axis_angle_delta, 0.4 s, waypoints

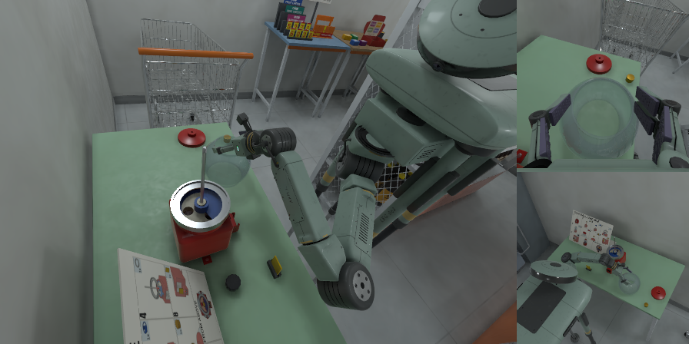R 560 -241 959, 16 -75 -64, -96 -28 9, 100. Base. Camera 813 292 1462, -42 -56 -72, -89 40 21

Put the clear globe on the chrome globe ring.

position: 0.0 0.0 0.0; gripper: 9.0
base: 0.0 0.0 0.0
